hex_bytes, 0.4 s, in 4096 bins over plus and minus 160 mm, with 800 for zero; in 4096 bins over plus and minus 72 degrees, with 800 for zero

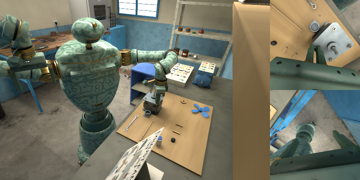R -392 317 497, 0 100 0, -86 0 -51, 110. L 149 514 657, 0 100 0, 2 0 100, 9. Base. Camera 633, 2 56 83, 100 -3 0

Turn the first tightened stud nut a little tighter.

8008008008008008000007FF80080E7FF80383FFFF800800800
